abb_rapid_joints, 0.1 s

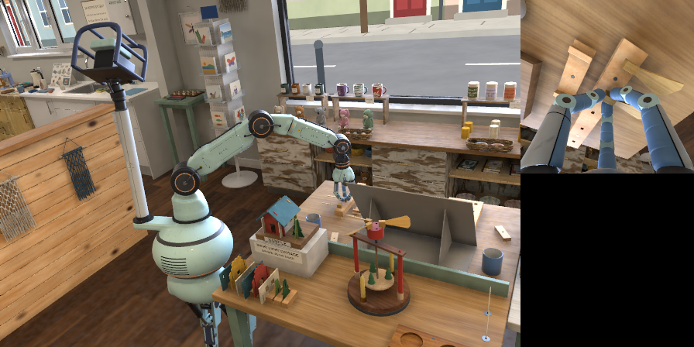R joints 65 54 63 7 58 -143, 260 -593 51, 0 -2 -100, 26 96 -2, 10, tips 0 -12 146, 13 6 146, -11 6 147. Torso joints 282. Base. Camera -1388 -892 987, 84 35 -42, 32 -94 -14
MoveAbsJ [64.7,54.4,63.1,7.3,58.5,-143.0], vmax, fine, tool0;
g_MoveTo 10.2;
Set_thumb [0.0,-12.2,145.7];
Set_index [12.7,6.3,145.9];
Set_middle [-11.4,6.0,146.9];
Set_torso [282.2];
Set_base [0.0,0.0,0.0];

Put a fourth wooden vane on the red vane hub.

MoveAbsJ [64.9,53.6,62.3,7.4,60.5,-142.8], vmax, fine, tool0;
g_MoveTo 0.0;
Set_thumb [0.0,-9.3,144.6];
Set_index [7.7,4.9,143.7];
Set_middle [-5.2,2.9,143.7];
Set_base [-0.1,0.1,0.0];
